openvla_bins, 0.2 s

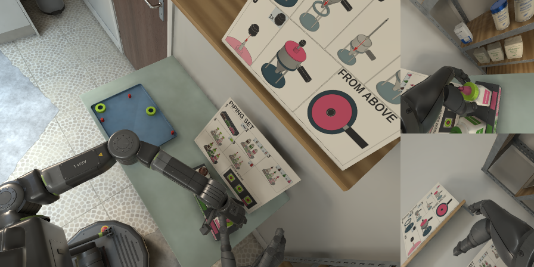R 104 195 496, 22 -91 35, 96 15 -22, 96, tips 15 -12 123, 21 106 124, 4 106 125, -13 107 122, -28 104 102. L 102 316 890, -13 43 89, -93 -37 4, 53, tips 15 -13 125, 24 -81 126, 6 -80 126, -10 -41 64, -22 -40 57. Base. Camera 1067, 13 -44 -89

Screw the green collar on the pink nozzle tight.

128 128 128 128 128 128 255 128 128 128 128 128 128 128 128 128 128 128 128 128 128 128 127 128 128 137 99 69 140 128 128 128 128 128 128 128 128 128 128 128 129 128 128 129 128 128 128
